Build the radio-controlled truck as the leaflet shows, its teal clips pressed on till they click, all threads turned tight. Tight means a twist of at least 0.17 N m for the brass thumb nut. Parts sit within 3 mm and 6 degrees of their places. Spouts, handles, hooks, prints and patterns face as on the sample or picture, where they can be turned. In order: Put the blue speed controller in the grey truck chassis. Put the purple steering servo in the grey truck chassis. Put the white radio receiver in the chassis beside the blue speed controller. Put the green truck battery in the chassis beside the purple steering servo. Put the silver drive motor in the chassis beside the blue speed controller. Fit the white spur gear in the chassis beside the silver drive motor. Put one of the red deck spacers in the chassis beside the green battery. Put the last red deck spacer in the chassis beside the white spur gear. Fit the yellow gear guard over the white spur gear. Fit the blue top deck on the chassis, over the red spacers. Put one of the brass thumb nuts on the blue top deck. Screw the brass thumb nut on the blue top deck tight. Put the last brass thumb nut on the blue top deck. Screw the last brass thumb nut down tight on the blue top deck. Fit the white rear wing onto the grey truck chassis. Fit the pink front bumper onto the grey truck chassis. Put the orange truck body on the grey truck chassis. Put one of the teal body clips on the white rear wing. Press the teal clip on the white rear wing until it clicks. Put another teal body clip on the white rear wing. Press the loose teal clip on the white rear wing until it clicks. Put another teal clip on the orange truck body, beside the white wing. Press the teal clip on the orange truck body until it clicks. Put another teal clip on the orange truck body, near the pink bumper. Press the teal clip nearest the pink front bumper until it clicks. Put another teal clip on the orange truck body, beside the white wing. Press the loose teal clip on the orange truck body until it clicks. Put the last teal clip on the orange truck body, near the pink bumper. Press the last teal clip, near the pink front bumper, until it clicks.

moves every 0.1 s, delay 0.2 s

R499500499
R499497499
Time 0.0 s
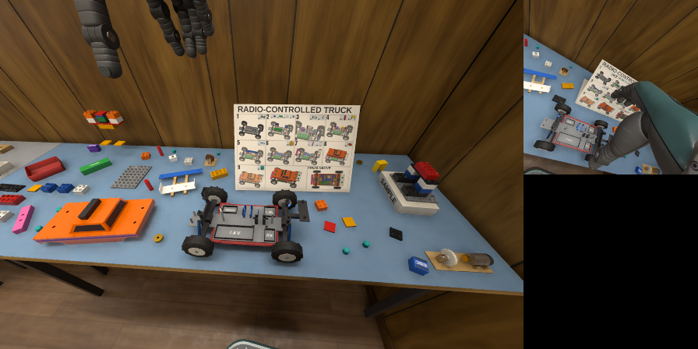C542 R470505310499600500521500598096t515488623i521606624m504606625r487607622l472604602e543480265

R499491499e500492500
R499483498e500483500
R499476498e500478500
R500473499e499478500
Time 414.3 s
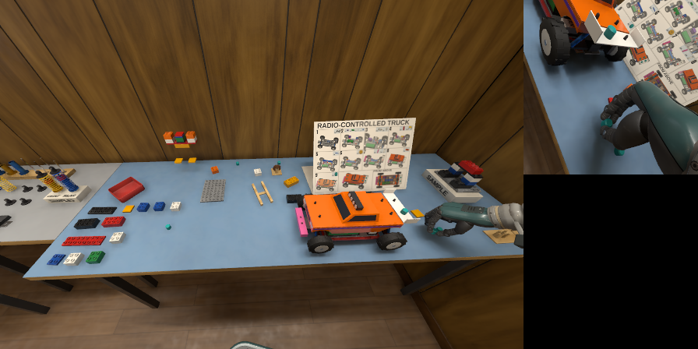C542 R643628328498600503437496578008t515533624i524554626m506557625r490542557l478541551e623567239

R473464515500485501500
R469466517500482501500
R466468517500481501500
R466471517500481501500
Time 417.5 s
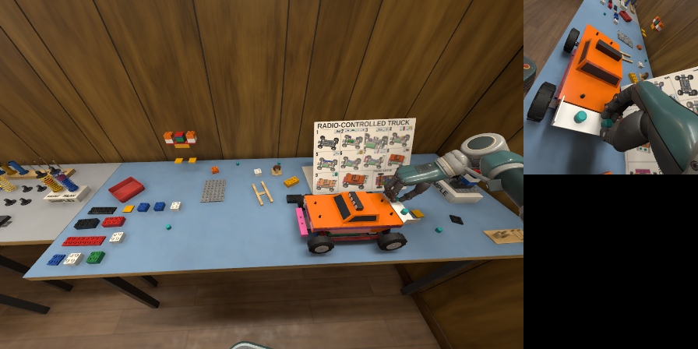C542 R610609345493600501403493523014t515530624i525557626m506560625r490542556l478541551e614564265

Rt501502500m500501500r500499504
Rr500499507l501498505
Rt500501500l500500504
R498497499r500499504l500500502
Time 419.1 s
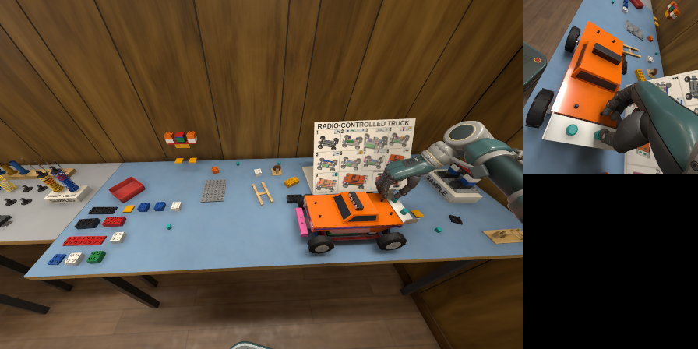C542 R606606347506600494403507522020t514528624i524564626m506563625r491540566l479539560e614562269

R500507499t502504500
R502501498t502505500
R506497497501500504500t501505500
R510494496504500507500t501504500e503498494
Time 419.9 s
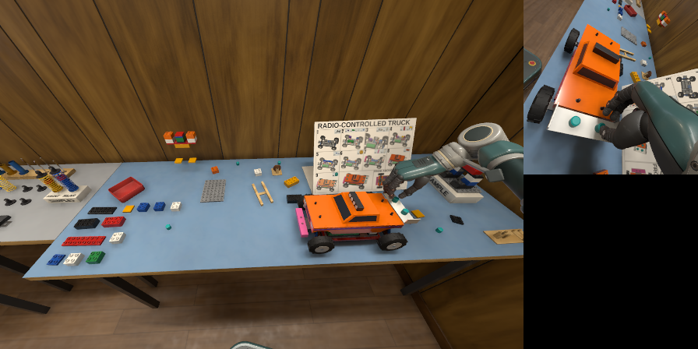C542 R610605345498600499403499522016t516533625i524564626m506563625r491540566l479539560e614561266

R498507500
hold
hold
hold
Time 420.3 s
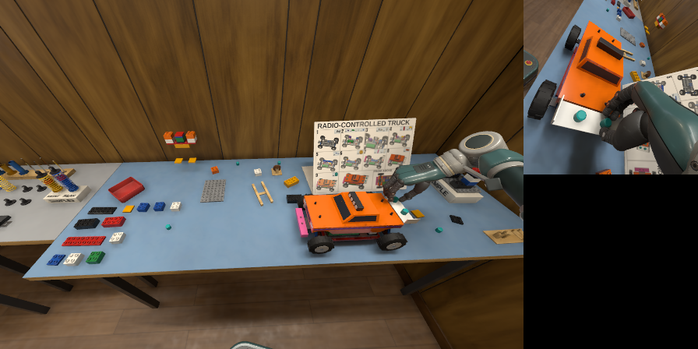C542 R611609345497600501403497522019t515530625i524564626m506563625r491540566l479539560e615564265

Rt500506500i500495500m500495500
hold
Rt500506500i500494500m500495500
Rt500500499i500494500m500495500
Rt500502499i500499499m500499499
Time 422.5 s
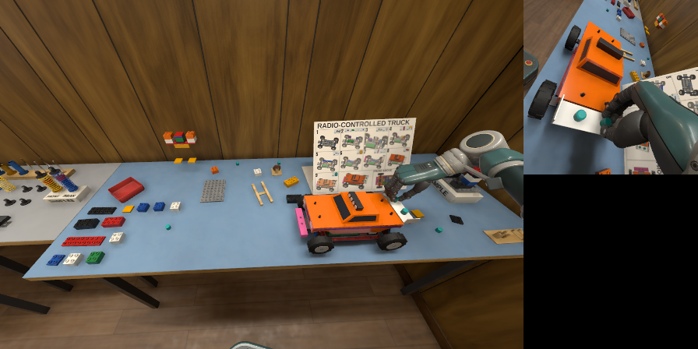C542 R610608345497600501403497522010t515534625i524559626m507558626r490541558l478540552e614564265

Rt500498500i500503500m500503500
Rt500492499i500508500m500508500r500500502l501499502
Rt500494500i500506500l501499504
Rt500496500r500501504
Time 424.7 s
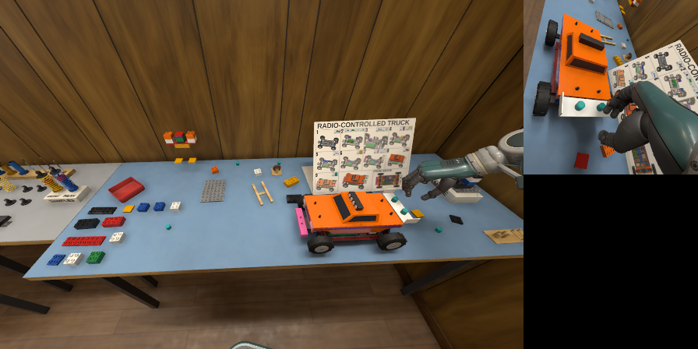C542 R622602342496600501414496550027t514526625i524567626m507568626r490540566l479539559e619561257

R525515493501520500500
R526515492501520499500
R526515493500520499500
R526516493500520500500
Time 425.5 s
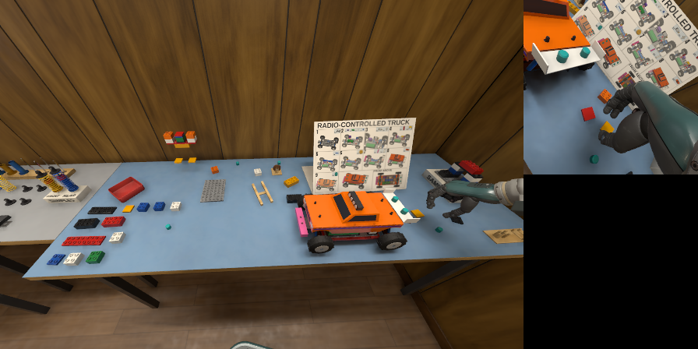C542 R645615337498600503455496589027t514526625i524567626m507568626r490540566l479539559e623564243

R523529493501517500500
R518530495500513499500
R509525498500508499500
R503516499
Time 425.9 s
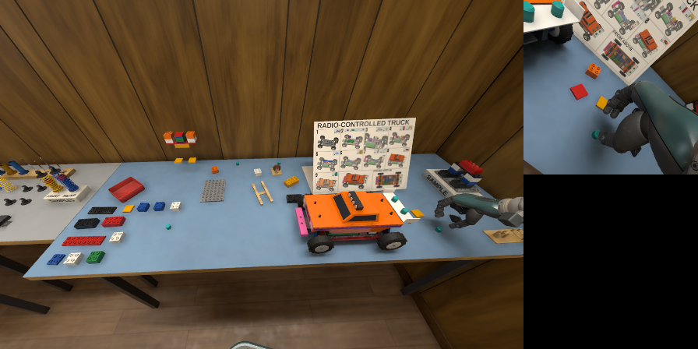C542 R656626335498600504480496598027t514526625i524567626m507568626r490540566l479539559e623566240

R500506499
hold
hold
hold
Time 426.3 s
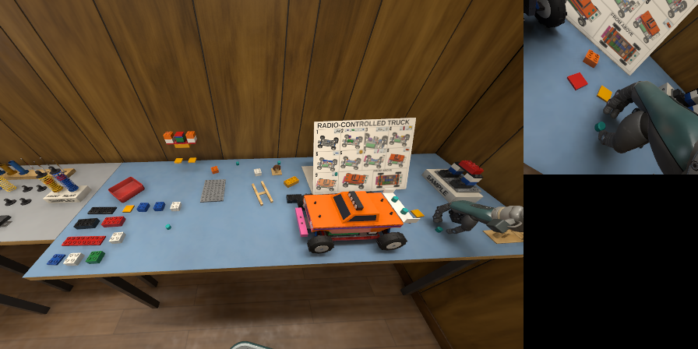C542 R658632335499600504485496599027t514526625i524567626m507568626r490540566l479539559e623569240

hold
R499505498e499499504
R499510498e499502507
R499512498
R498512499
hold
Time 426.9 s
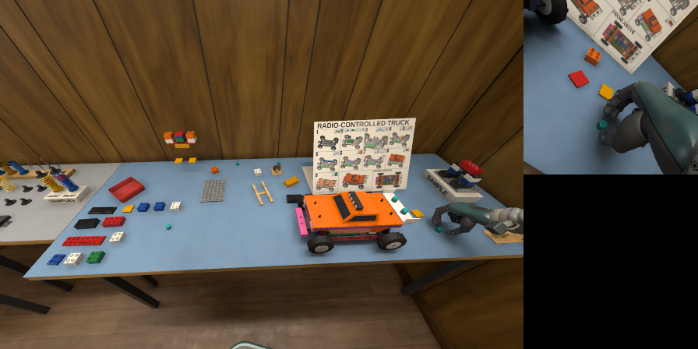C542 R659635334499600504485496599027t514526625i524567626m507568626r490540566l479539559e623569241

hold
R498499499
hold
Rt501505500i500496500m499496500
Rt501507500i500494500m499494500
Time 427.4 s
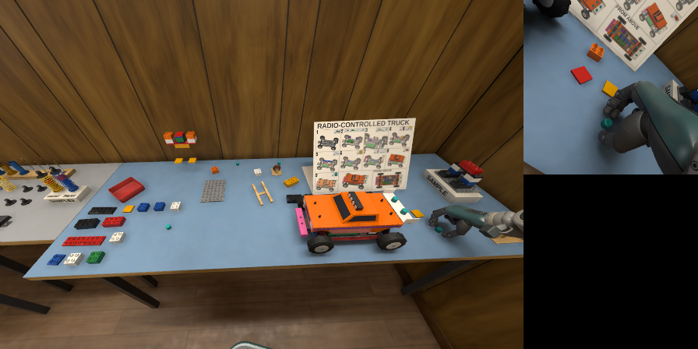C542 R658638334499600504484496599027t514526625i524567626m507568626r490540566l479539559e622570242

R499499499i500494500m500494500
Rt500507499i500494499m500494499
Rt500506499i500494499m500494499
R498499499t500505500i500494500m500494500
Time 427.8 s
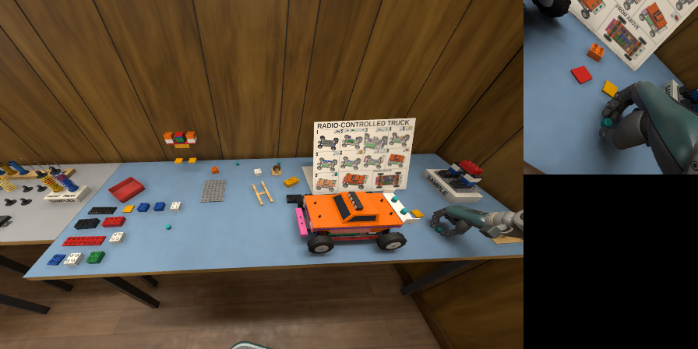C542 R659638334499600504485496599015t515532625i524562626m506562626r490540566l479539559e622570242

Rt500501500i500501500m500499500
Rt500505498i499499499m500499498
Rt501510496i499498498m500497497r500500497l500500498
Rt501512495i499495498m500495497l501500497
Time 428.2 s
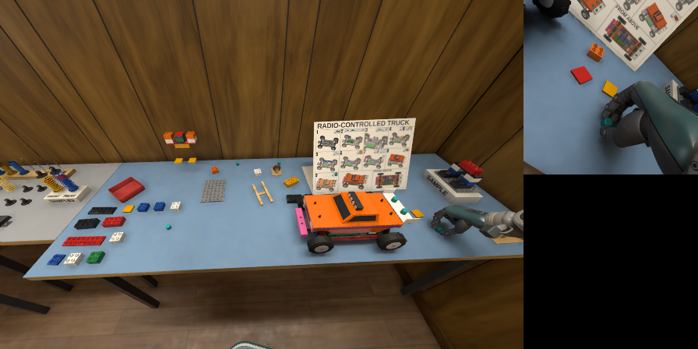C542 R658638334499600504484496599011t515533625i524559626m506559626r490540566l479539559e622570242

R498497499t501510496r500500497
R498491499t501509497r500500497l501501497
R499484499r500500497
R499481499r500500497l500500498
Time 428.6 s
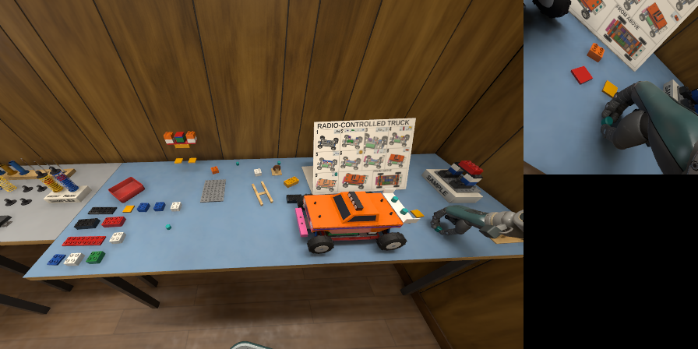C542 R658638334499600504484496599008t515536623i524559625m507559625r490540563l479539557e622570242

R498482500r500500497l500500498
R498488499
Rr500501498l500501498
hold
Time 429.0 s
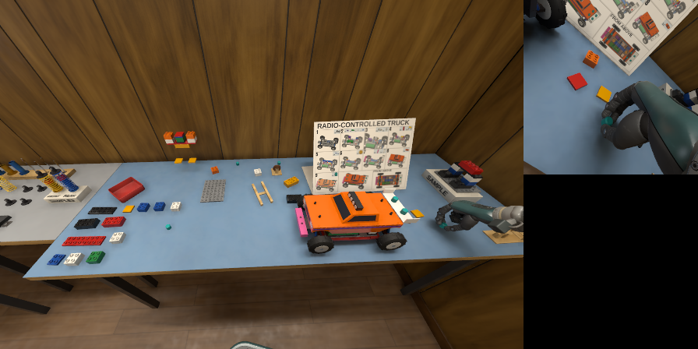C542 R658631334499600504484496599008t515536623i524559625m507559625r491540559l479540554e623568240

hold
R498491500r499501499l500501499
R497482499
R494471499
R489464498500501500500r500501499
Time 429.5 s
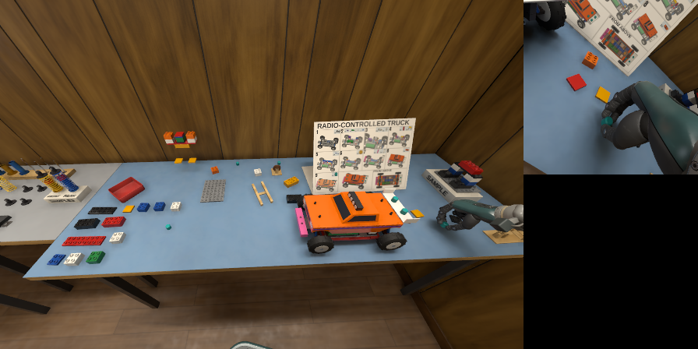C542 R658630334499600504484496599008t515536623i524559625m507559625r490541557l478541552e623567240

R479460498
R470460497500502500500
R462465497500502501500
R456471497501502501500
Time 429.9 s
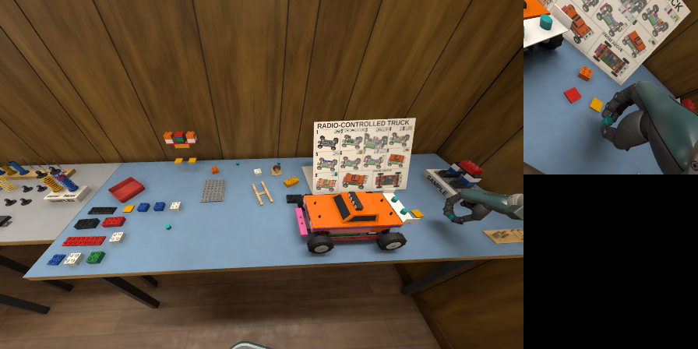C542 R654616334499600504485496599008t515536623i524559625m507559625r490542556l478542551e624563235

R452478498501502501500
R450482498501503501500
R449485497501503501500
R448488497501503501500
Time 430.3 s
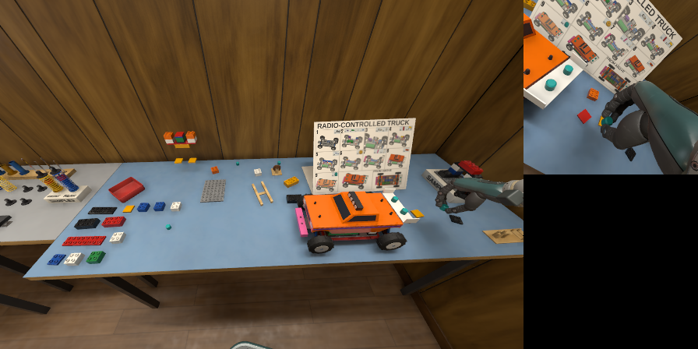C542 R637604333499600505489495599008t515536623i524559625m507559625r490542556l478542551e625559227

R448490497501503501500
R449494497501503501500
R456503497501503501500
R464512498501502501500
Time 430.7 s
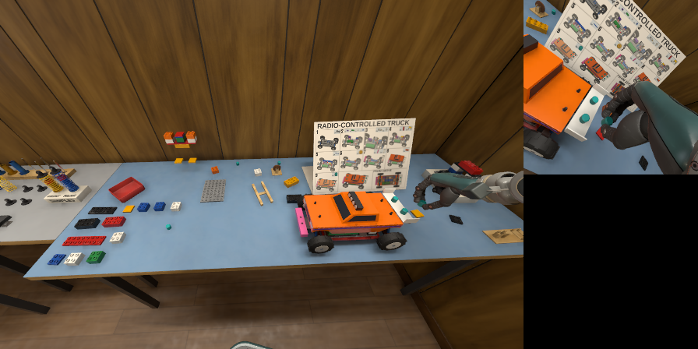C542 R616599333498600507493493600008t515536623i524559625m507559625r490542556l478542551e625558223

R478517499e501500501
R490515499e501498500
R497509499501500500500
hold
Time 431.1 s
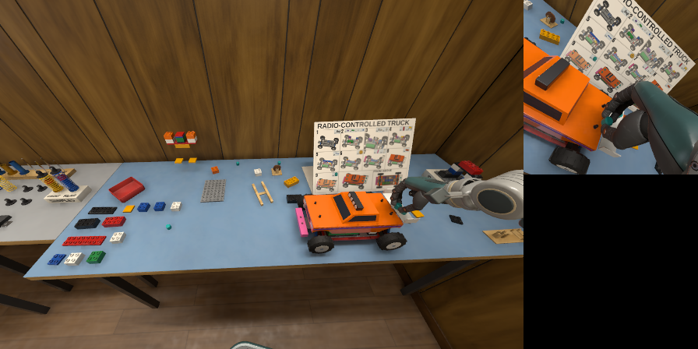C542 R602603332498600508496492600008t515536623i524559625m507559625r490542556l478542551e626558224

hold
hold
R499500500
R500502500499500500500
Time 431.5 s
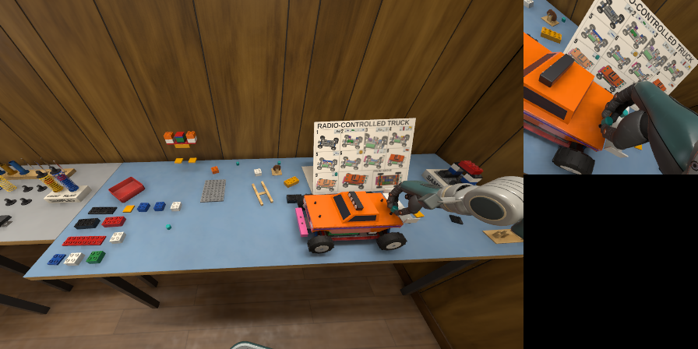C542 R601605332498600509496491600008t515536623i524559625m507559625r490542556l478542551e625558224

R499503499
R499503499
R499505499
R499507499
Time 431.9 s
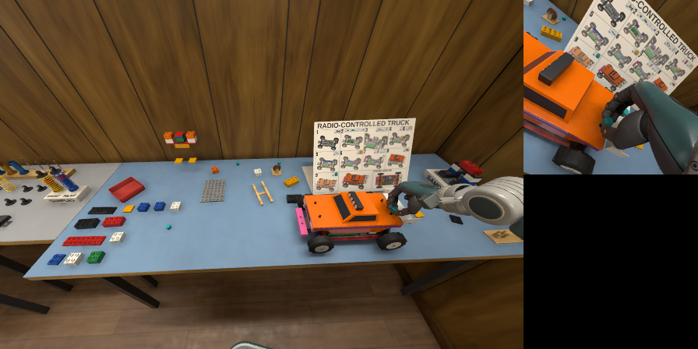C542 R601606332497600508496492600008t515536623i524559625m507559625r490542556l478542551e625558224

R498506499
hold
hold
hold
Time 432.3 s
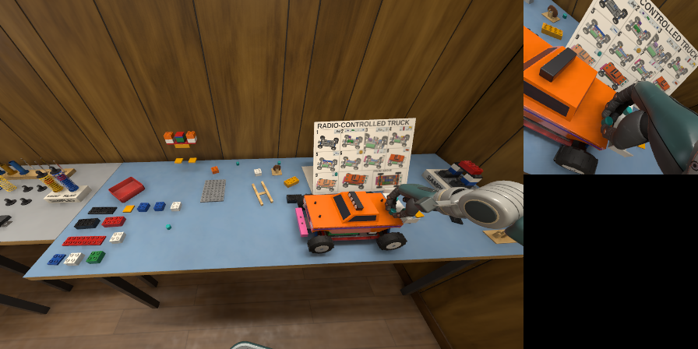C542 R602609332497600508496492600008t515536623i524559625m507559625r490542556l478542551e625558224

Rt500504499i499497499m500497499
Rt501500500i500499500m500499500
Rt500499500i500501500m500501500
Rt500499500i500502500m500502500
R499499499t500499500i500502500m500502500
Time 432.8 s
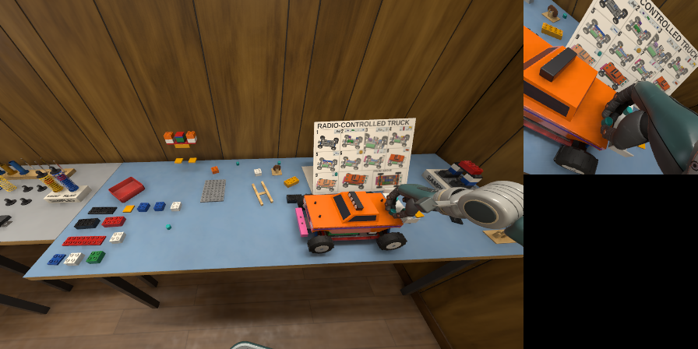C542 R601609332498600508496492600010t515534624i524559625m507560625r490542556l478542551e625558224

hold
Ri500501500
hold
Rt500498500i500501500m500501500r500500503l500499501
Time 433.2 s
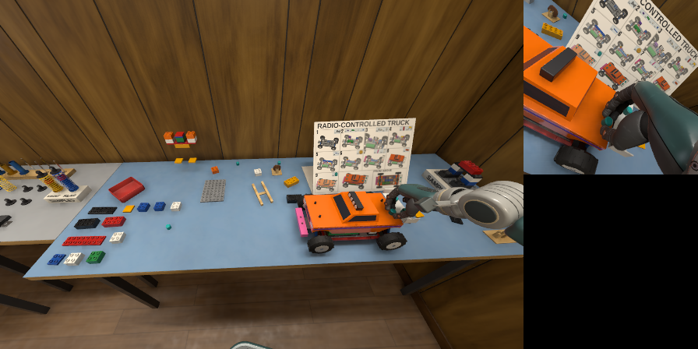C542 R602608332497600508496492600013t515533624i524561625m507562625r490542556l478542551e625558224

Ri500501500r500499504l501498505
R499494500t500498500i500501500r500499507l500499504
R499487500i500501500l500499503
R499485505496501500500r500499505l500500502
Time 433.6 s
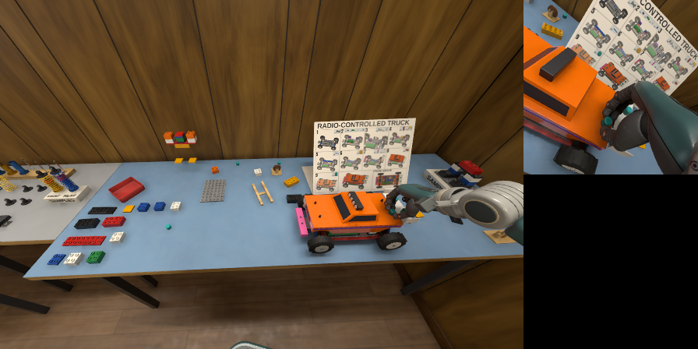C542 R602608332497600508496492600016t515532624i524562625m507563625r490541559l479540554e625558224

R499490514489501501500t500499500
R498498518487500502500r500500502l500500502
R498505513491500502500r500500501
R499508504l500500502
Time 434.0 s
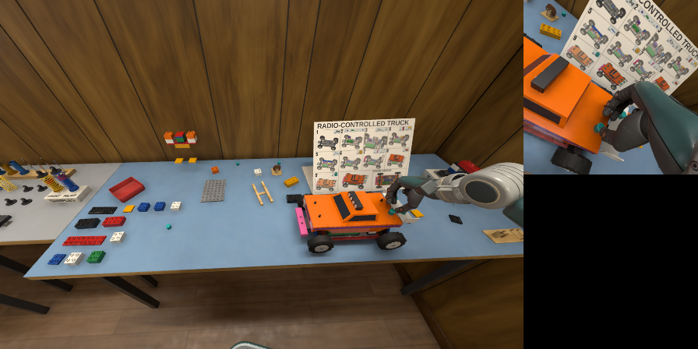C542 R602604336496600499497501600017t515531624i524563625m507563625r490540565l478540557e625558230

R499508499499500500500
R498510498t500500501l501500501
R498514500
R498515500l501499501
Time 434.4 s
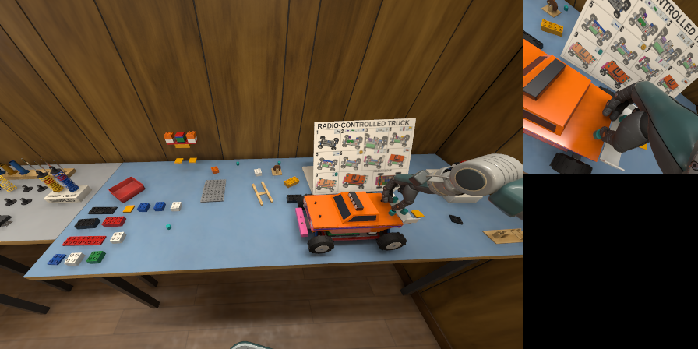C542 R602606338495600493497507600016t515532623i524563625m507563625r490540566l478540559e625559237

R499515499t500497501
R500512498
R500506498t501497501
R500500495502500499500t501497502
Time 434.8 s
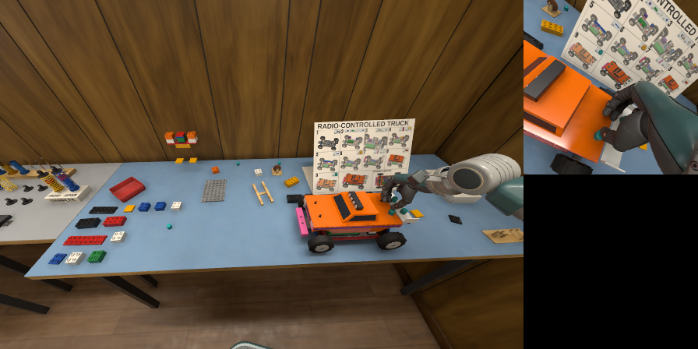C542 R602606339495600493497507600016t514532624i524563625m507563625r490540566l479539560e625560238

R499495490505500498500
R499496486507500497500t501497501
R498500484508500496500
R497506488507500497500t500501499
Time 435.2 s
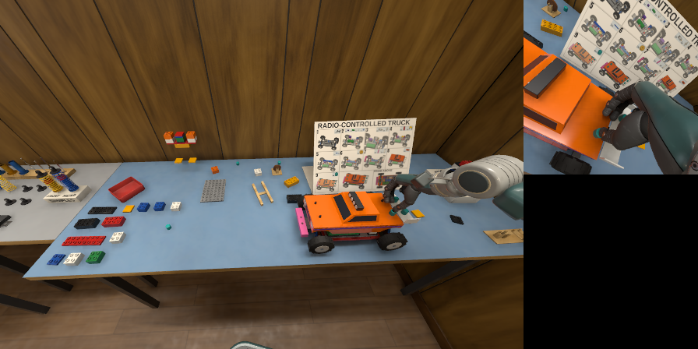C542 R602605336496600496497504600018t515530625i524563625m507563625r490540566l479539560e625559234

R497511494
R498509499
R499505500
hold
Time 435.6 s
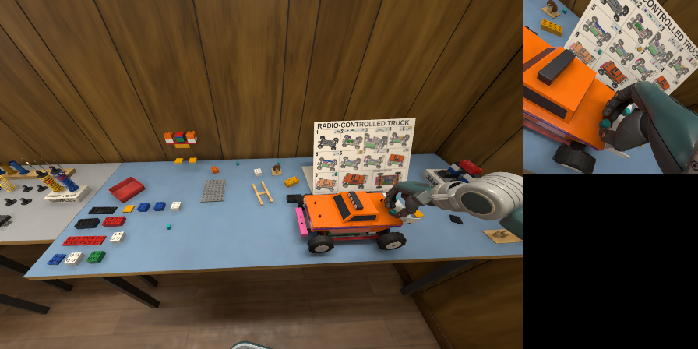C542 R601608333500600504497496600018t516530624i524563625m507563625r490540566l479539560e625559227

hold
hold
R499499499t500505500i500496500m500495500
hold
Ri500496500m500495500
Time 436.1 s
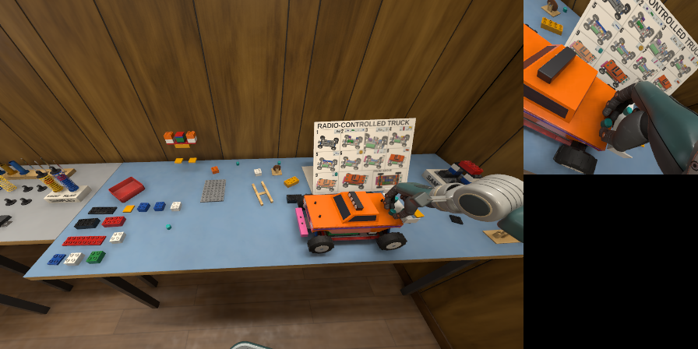C542 R601609333500600504497496600018t515530624i524563625m507563625r490540566l479539560e625559227

Rt499499500i500496500m500495500
Ri500496501m499500500
Ri500495500
Ri500494500
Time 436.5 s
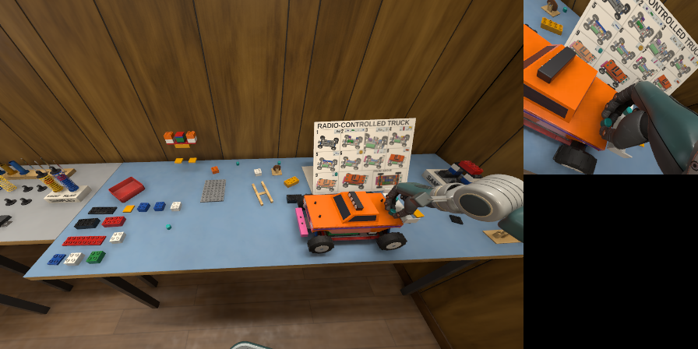C542 R602608333500600504497496600011t515532625i524558625m507558626r490540566l479539560e625559227

Rt500505499i499498499m500497499
Rt501509497i498497498m500495498r500500498l500500498
Rt502508498m500496499r500500497l500500497
R499499499t502508498
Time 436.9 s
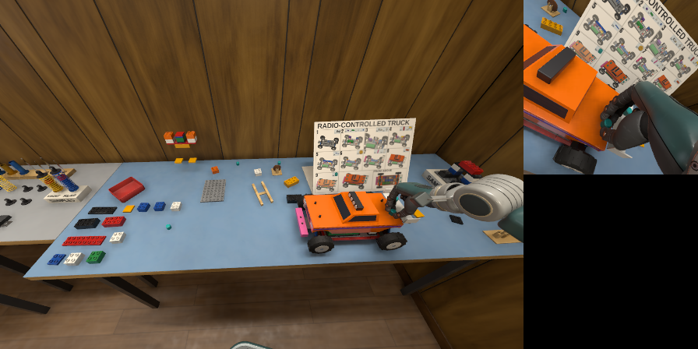C542 R602608333500600504497496600010t514532625i524555626m506558625r490540566l479539560e626559227

R499498499t501508498i499495498m500496498r500500497l501500497
R499497499r500500497
R499496500l501501498
Rr500500497l500500498
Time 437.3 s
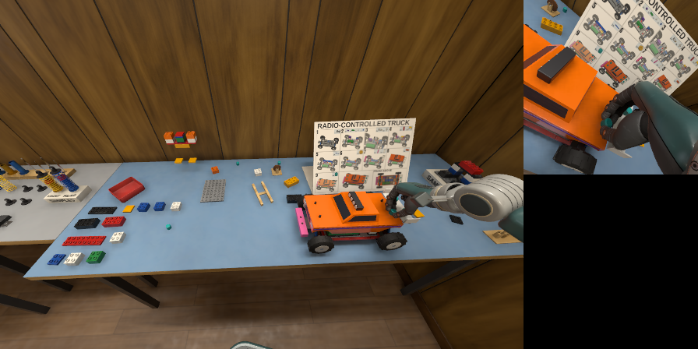C542 R602608333500600504497496600009t515533624i524556625m506557625r490540562l479539556e625559227

hold
R498499499i499495499r500501497l500500498
hold
hold
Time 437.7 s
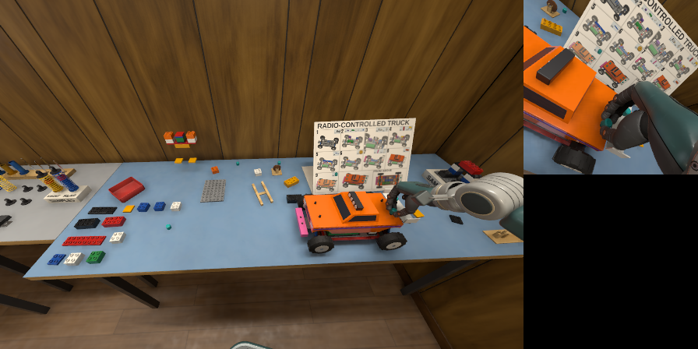C542 R602607333500600504497496600008t515533624i524556625m506557625r490540559l479539554e625559227

R499495499r499501499l500501499
R499492499
hold
R499498499r500502499l500501499
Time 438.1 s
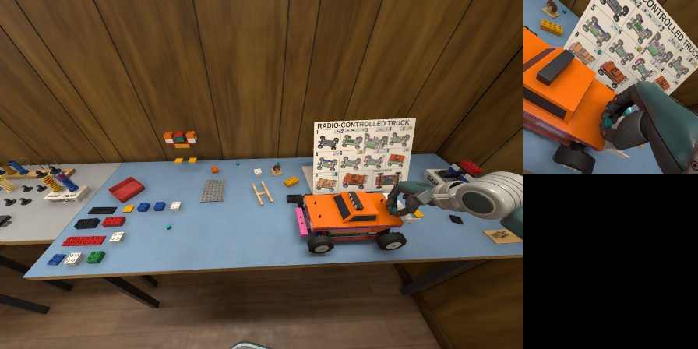C542 R602606333500600504497496600008t515533624i524556626m506557625r490541557l479540552e625559227

hold
hold
R497500499500499498500
R496500500501499496500
R497501500
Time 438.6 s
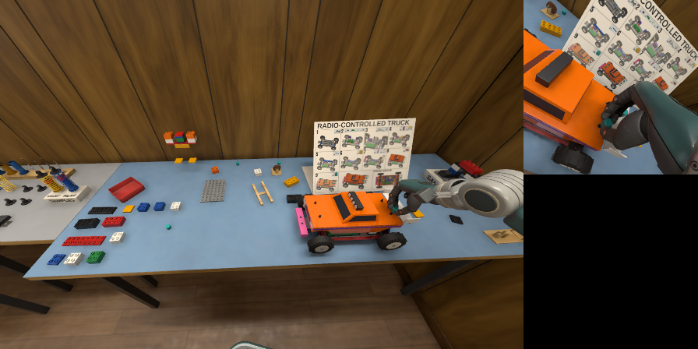C542 R602605333500600504497496600008t515533624i524556626m506557625r490543556l478541551e625558227

R498502499
R499505499
R499507499
R498505499
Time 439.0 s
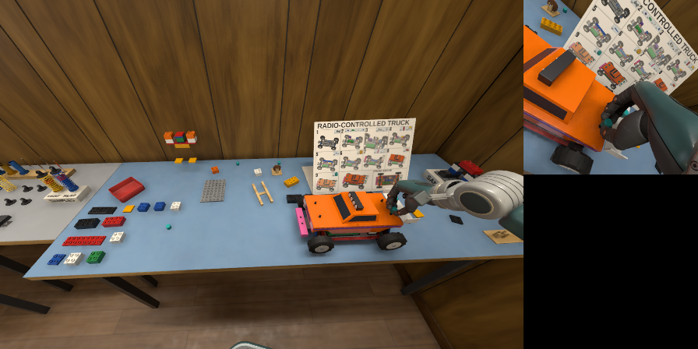C542 R601606333503600504496496600008t515533624i524556626m506557625r490543556l478541551e625559227

hold
hold
hold
Rt500504499i500498499m500498499
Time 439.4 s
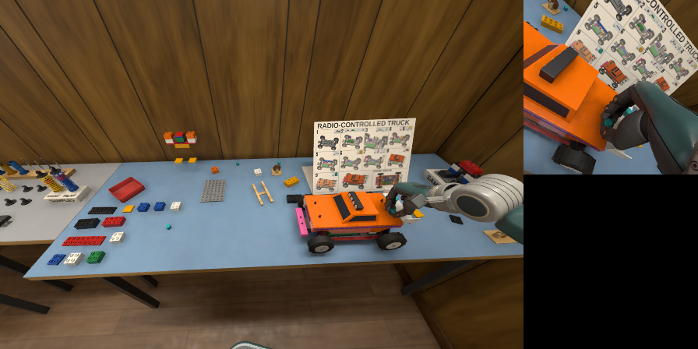C542 R601608333503600504496496600008t515533624i524555626m506557625r490543556l478541551e625559227

Rt501500500i500500501m500499500
Rt500499500i500501500m500501500
Rt500498500i500502500m500502500
Rt500498500i500502499m500503500
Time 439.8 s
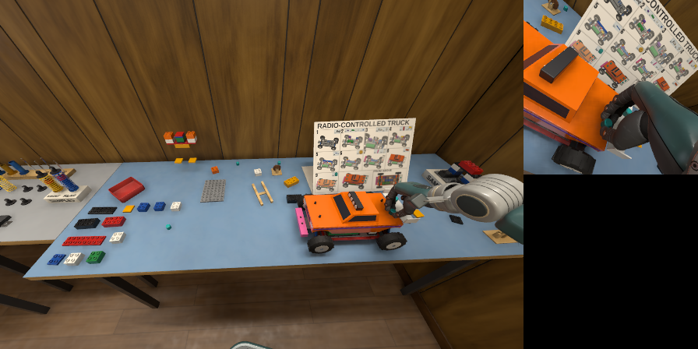C542 R601608333503600504496496600010t515532624i524556627m506557625r490543556l478541551e625559227

Rt500498500i500503500m500503500
Rt500498500i500505500m500504500r500499501l500499501
Rt500500499i500506500r500498504l500499504
Rt500501500i500504500r500499503l500499503
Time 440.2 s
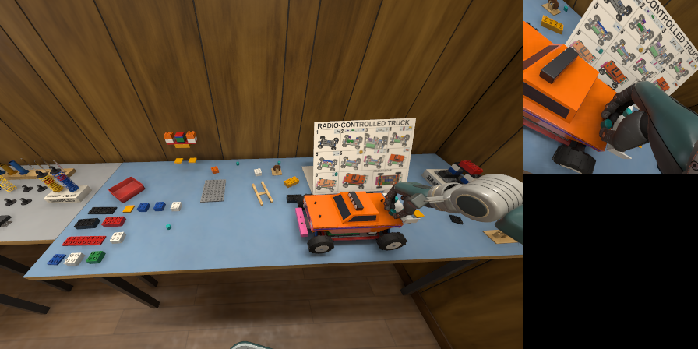C542 R601608333503600504496496600015t515530624i524559626m506561625r490543556l478541551e625559227

Rr500497504l501499506
Rr500499505
Rl501499504
R499496499r500501503l500500502
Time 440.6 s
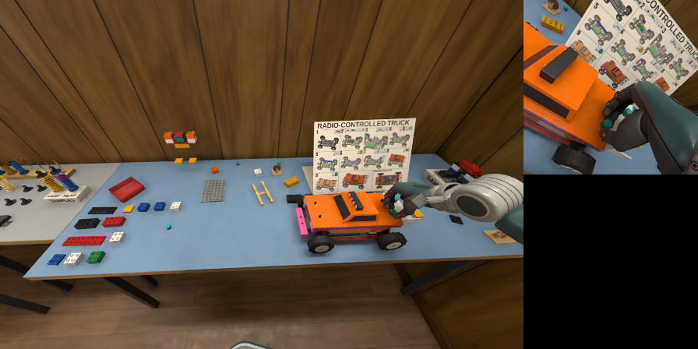C542 R601608333503600504496496600018t515530624i524564626m506563625r490540561l478539556e625559227

R499489499r500500502
R500486504497500501500
R501490511492500504500r500500501
R500497514491500506500
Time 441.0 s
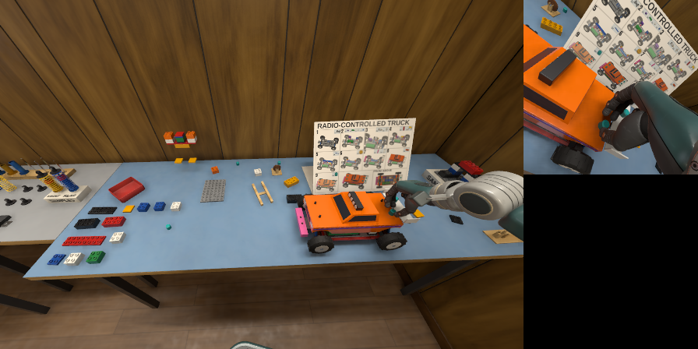C542 R601605333503600504496496600018t515530624i524564626m506563625r490540565l478539559e625559227

R499502511493500505500
R499506505496500503500
R499507500
R499507499
